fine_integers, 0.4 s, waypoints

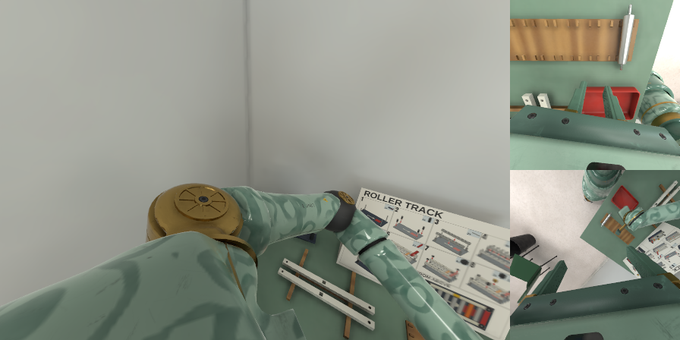R 379 -161 1356, 0 0 -100, 0 100 0, 110. L 375 18 888, 0 0 -100, -89 -46 0, 31. Base. Head 72 32. Camera 79 85 1443, 27 81 -53, 95 -31 0
37923,-16096,135561,14,31407,-4,11000,37489,1797,88796,26805,-16383,-19,3083,0,0,0,12520,5530

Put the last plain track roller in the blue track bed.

37913,-16083,135554,13,31408,10,11000,37443,-7166,86597,28340,-13421,3,3083,-6,4,-1,12509,5532
